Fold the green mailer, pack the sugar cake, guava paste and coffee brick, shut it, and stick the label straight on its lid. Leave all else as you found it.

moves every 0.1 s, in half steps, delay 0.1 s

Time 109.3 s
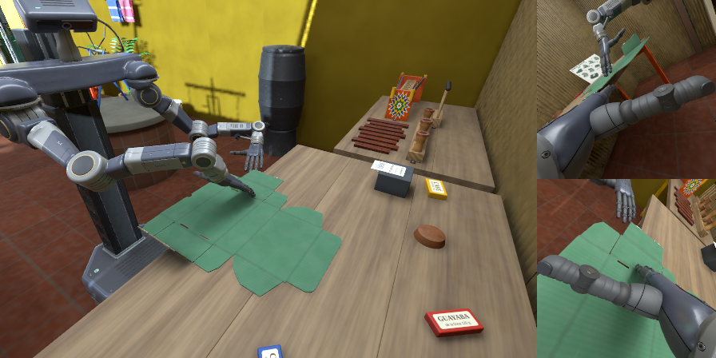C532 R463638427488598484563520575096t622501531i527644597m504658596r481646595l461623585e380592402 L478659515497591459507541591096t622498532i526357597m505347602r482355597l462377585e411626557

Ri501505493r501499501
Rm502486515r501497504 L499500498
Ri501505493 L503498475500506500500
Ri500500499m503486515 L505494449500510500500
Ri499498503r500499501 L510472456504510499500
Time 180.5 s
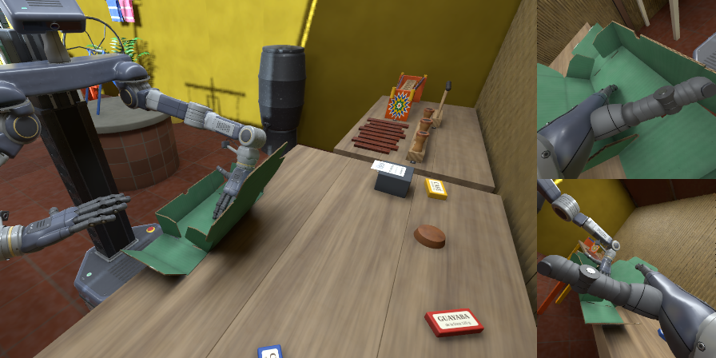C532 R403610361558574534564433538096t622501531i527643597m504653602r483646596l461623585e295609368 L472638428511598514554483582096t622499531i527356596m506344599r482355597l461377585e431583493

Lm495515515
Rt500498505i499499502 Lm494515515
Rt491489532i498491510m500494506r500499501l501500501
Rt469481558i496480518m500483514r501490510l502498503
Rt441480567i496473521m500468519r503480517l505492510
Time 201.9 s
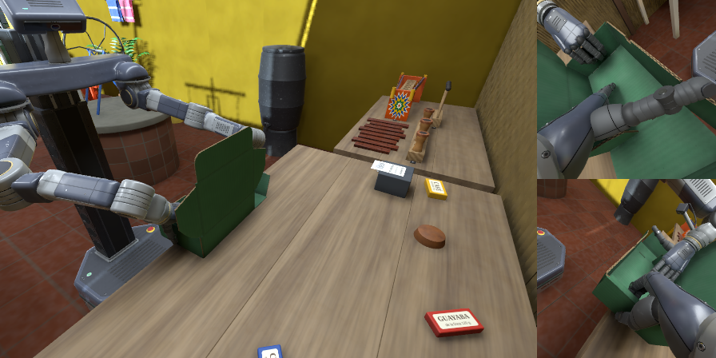C532 R436633385500600500536500593004t517528626i521549619m505547615r488543612l479542598e355582371 L472639427512598515554481582096t622499531i527352592m504341594r482354597l462375584e431584493

Li500503503m500514516r499495493
Li500505505r501500500
R498496494 Li499507507r502503504
Li499508509r501504505
R498498494
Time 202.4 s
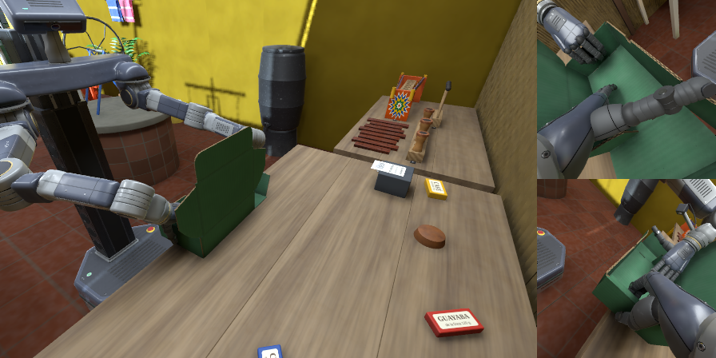C532 R436633385500600500536500593004t517528626i521549619m505547615r488543612l479542598e355582371 L472639427511598515554481582096t622499531i527356596m504341594r482351593l462375584e431584493

R499502496 Li500505507m500514516r500496495
R499510498 Lm501514516r500495493
R500514500 Lr500495493
R500518500 Li501502502r500499498
Li502496495m502514516r500502503
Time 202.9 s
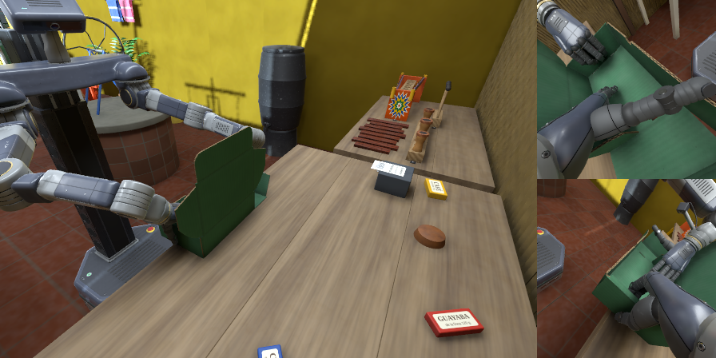C532 R436634385500600500536500593005t517527627i521548618m505545613r489542611l479542598e355583371 L472639427511598515554481582096t622499531i526357598m504342596r482350591l462375584e430584493

Rt500518496i500498499m500493495r502495496 Li503495493r500505506
Li503495493m503514516r500504505
Li502496493m503514516r500503503
Rt499512498i500499500m500496498r501497498 Li499498496r500504505
Rt500503500i500499500m500499500r500499500 Li498501501m502514516r500506506
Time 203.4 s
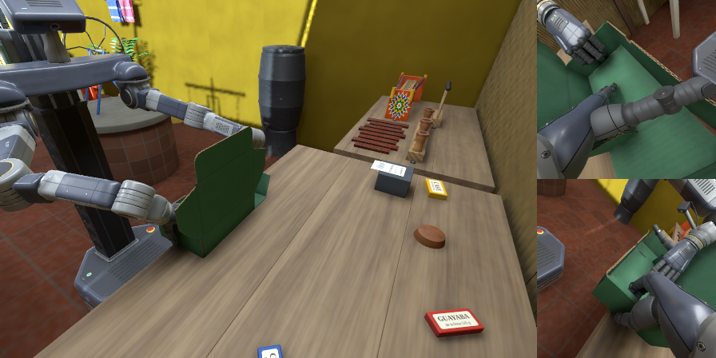C532 R436634385500600499536500593005t517526627i521547618m505545612r489541611l479542598e355583371 L472639427512598515554481582096t622499531i529352591m505341594r482354595l462375584e430584493

Rt500499500i500501500m500501500r500501500l500501500 Li498501501r501507507
Rt500498499i500503500m500503500r499503500l499502501 Li499500500r501507508
Rt500497499i500504500m500504500r499504500l499503501 Li500496495m501514516
Rt500495499i501507502m500507503r498508503l497507503 Li500495493r500506507
Rt499495499i501515505m500515508r497515506l496514507 Lm500514516
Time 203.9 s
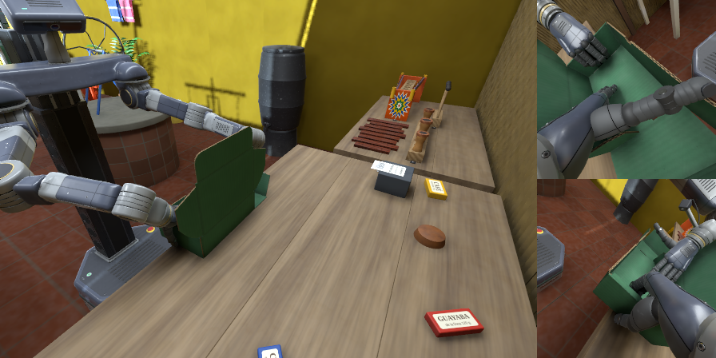C532 R436636385500600500537500593010t517524626i521550618m505548613r488544611l478544598e355583371 L472639427512598515554481582096t622499531i527354595m505341595r483355598l462375584e431584493

Rt499499499i500516506m500516510r498518508l497515507 Li500501501m499514516r499505505
R501500502t499503499m499511507r500515506l498513505 Li500504505r499503502
Rt499504499i499504502m499507504r501510504l499513504 Li500505506m499514516r499500499
Ri499501501r502506502l499510503 Li500503504
Ri499501501 Lm499514516
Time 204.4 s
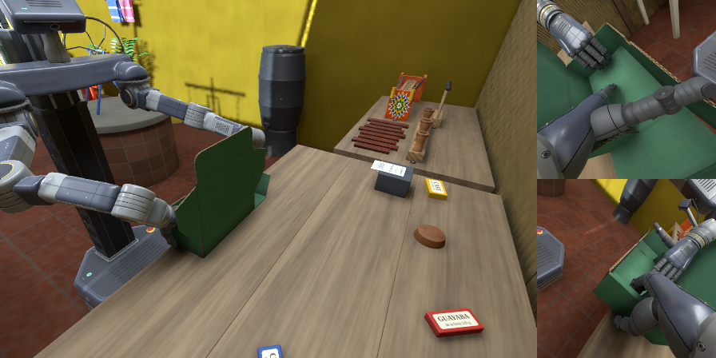C532 R436636385500600500537500593029t516522625i522568625m504566624r486566620l473565608e355583371 L472639427512598515554481582096t622499531i527355595m504341595r482355597l462375584e431584493

Ri500502501m500502501l499503500 Li499502503m500514516
Rt500501500 Li499503504r501502503
Ri500502500l500501500 Li499504504m501514516r501502504
Ri500503500 Li500502501r502504505
Li501500499m502514516r502503504
Li501501500
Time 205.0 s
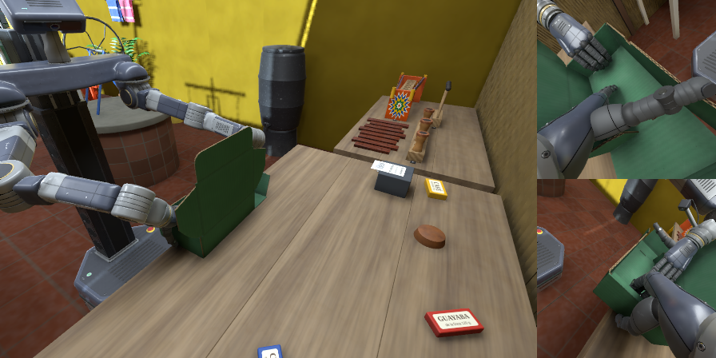C532 R436635385500600500537500593029t515524624i521569625m504569625r488569621l472572609e355583371 L472639427512598515554482582096t622499531i526357597m504341596r482355598l462375584e431584493

Li500501501
R498482501 Li500502503r500497496
R498454501500502500500 Li499504505m500514516r499495493
R500436500i500499500e499462493 Li498505507m499514516r498495493
R499432498500502500500 Lr498495493
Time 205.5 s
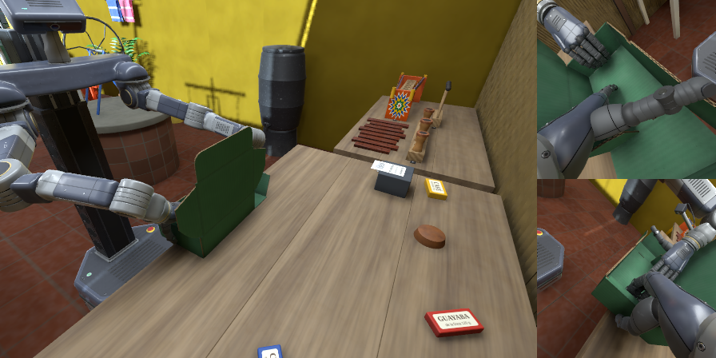C532 R436631385500600500537500593030t515524624i521571625m504569625r488569621l473572609e355582370 L472639427512598515554481582096t622499531i527357597m505341595r483353596l462375584e431584493

R497438490500504500500 Lm499514516r499499498
R494446477500508500500 Li499503503r500502503
R493474475500510500500 Li501497496m500514516r501505506
R495506484 Li502495493m501514516r501504505
R498524494 Li503495493m502514516
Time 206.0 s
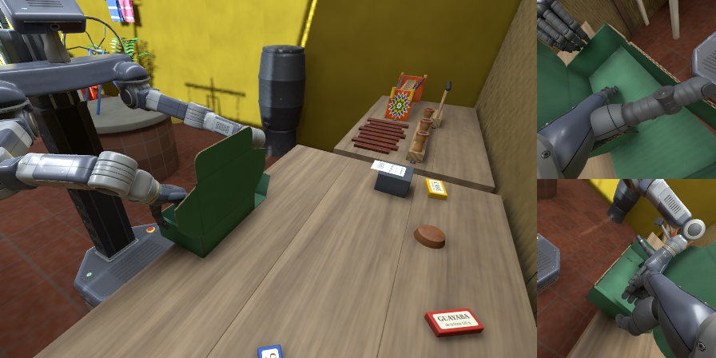C532 R435617380501600500543500590030t515524624i521569625m504569625r488569621l473572609e352574368 L472639427511598515554481582096t622499531i526356597m504341595r482354596l462375584e431584493

R500528497 Li503495493m502514516r500502502
R500520500 Li502495493m502514516r500503503
Li500498497r500504505
Ri500499500 Li498502503m501514516r500505505
Li498503505r500505506
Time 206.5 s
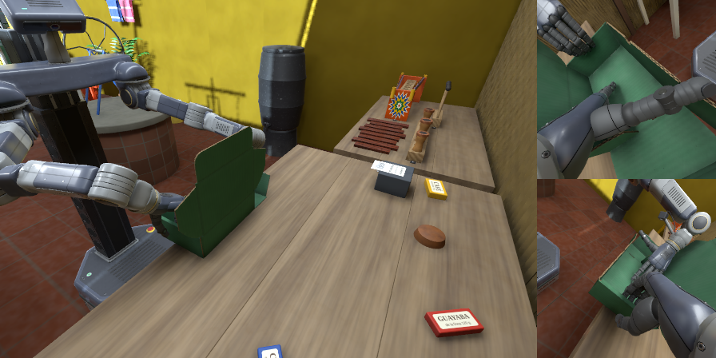C532 R435621380500600500543500590030t515524624i521570626m504569625r488569621l473572609e352577368 L472639427512598515554481582096t622499531i529351590m505341595r482355597l462375584e431584493

hold
Li499502502m500514516
Ri500498500 Li500502502
R500500503 Li500502502r499504504
Lm500514516r499503503
Ri500499499 Li500502502r499502501
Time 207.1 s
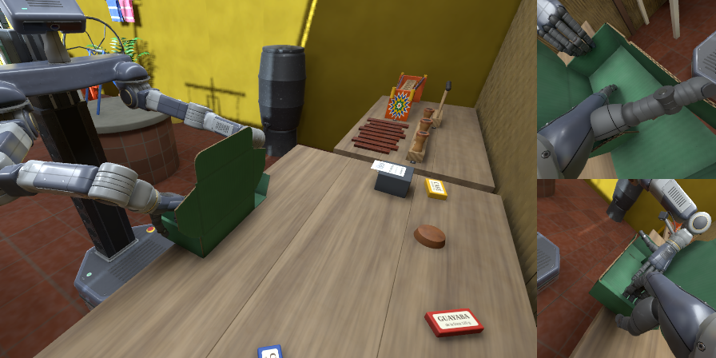C532 R435621380500600500543500590030t515524624i521569626m504569625r488569621l473572609e352577368 L472639427512598514554481582096t622499531i527356596m504342596r482356598l462375584e431584493

Li500502502m500514516
Li500502503r500501501
R499494498500502500500 Lm500514516
R496472495500506500500 Li500503504r501501502
R494460492500508500500
R494484489500506500500i500498500 Li501502502r501502503
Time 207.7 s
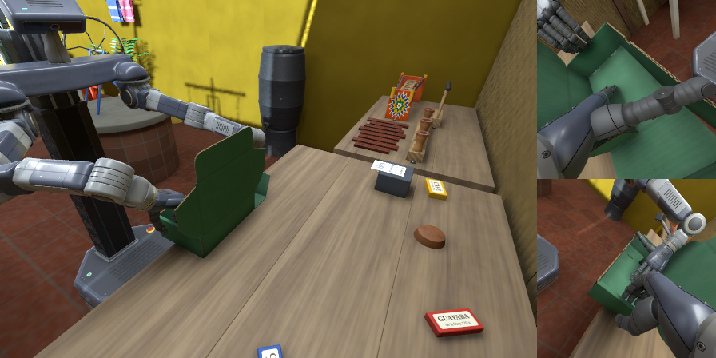C532 R434617379500600500545500589030t515524624i521569625m504569625r488569621l473572609e351576367 L472639427511598515554482582096t622499531i527356597m504341595r482355597l462375584e431584493

R496514493500506500500e491502495 Li501500499
R497530497i500501500e496508495 Li501498496m501514516
R497534497 Li501499497r501503503
Ri500502501 Li501500500m501514516r501501501
R498530494i500503502 Li499501502r501500499
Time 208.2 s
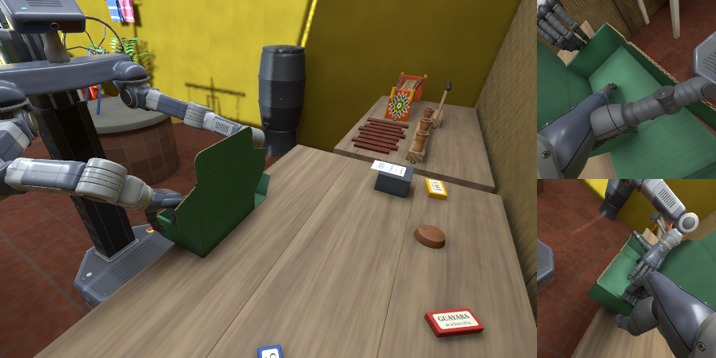C532 R433617379502600502548498587028t515524624i521567624m504568624r488569621l473572609e349575366 L472639427512598515554481582096t622499531i528355594m504341595r482355597l462375584e431584493

Ri500504502m500502502 Li499501503m502514516
Ri500504503m500503502 Li499501502r502501500
Ri500505503 L504506507i499502502m503514516r502501501
L504474507r501502503
Ri500506502m500503502 L502438512510498497500i499502502m504514516r499501502
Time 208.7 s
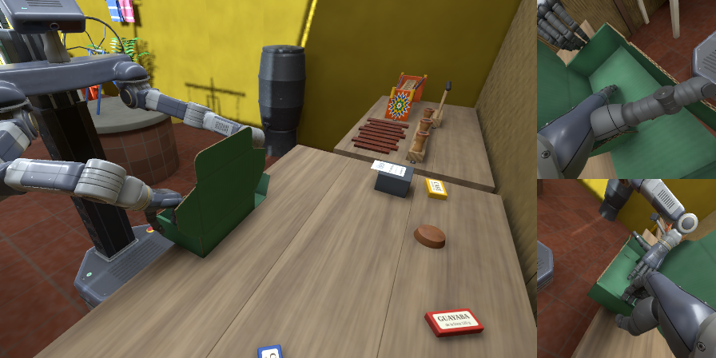C532 R433617378502600503548497587028t515524624i521566625m504568625r488569621l473572609e349576366 L472638427512598516554480582096t622499531i527357597m505343598r484355597l462375584e430583493

R496532495494500505500i500507502 L496418524506494498500i500501500m501512511
R499526498i500508502m500504501 L489416540500488500500i500499499m499498498r499499499e529482570
R508508509 L485436564497482503500m497492492
R519488523494502502500i500509501 L481456580494476505500m498491491
R539480548496506501500i500505500m500501500 L475462590491472505500m499495494
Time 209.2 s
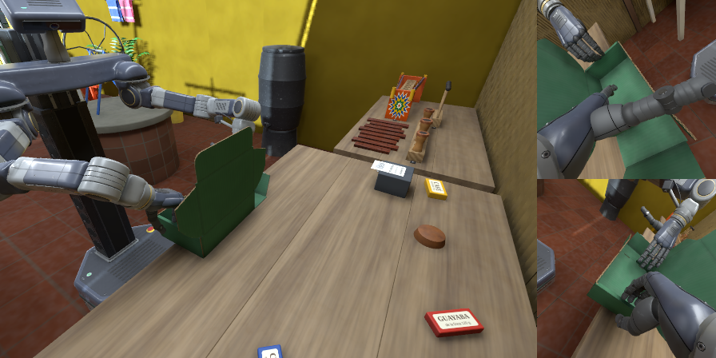C532 R435617379500600501549499587032t515524624i521572627m504571626r488569621l473572609e350575366 L470619439510598518544480587096t622499531i526356596m505350606r483355597l462375584e436580508

R551478569497508500500i500497499m500498499 L470458597491472505500
R555490577499506498500i500495499e549488535 L468462596491472505500e486524609
R555504571500506500500e547492539 L462470593491470505500e477526604
R541540550500506500500m500499500e535516531 L450488587493470504500e466536598
R524576527e519538520 L437504580494472502500e454546592
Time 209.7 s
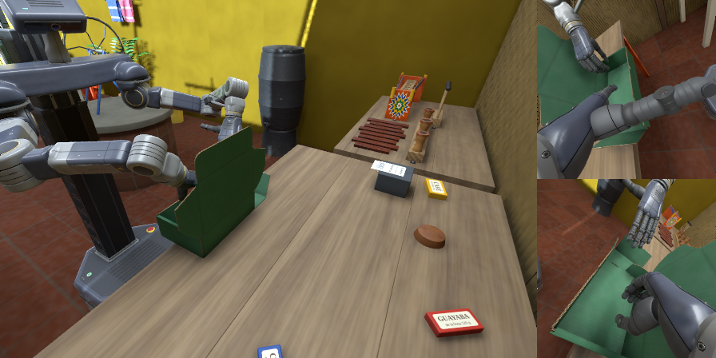C532 R449615397500600500554500584030t515524624i521570625m504570625r488569621l473572609e361572374 L461609465503599510518489598096t622499531i526356596m505347602r483355597l462375584e433588540

R514590511e513544515 L429516574495472504500e443552585
R509582508 L425524569497472503500e436554576
R504564505 L425530566497472500500e428554567
R500544503 L429536558500472497500e425552556
R498524501 L452554529509474492500e449538529
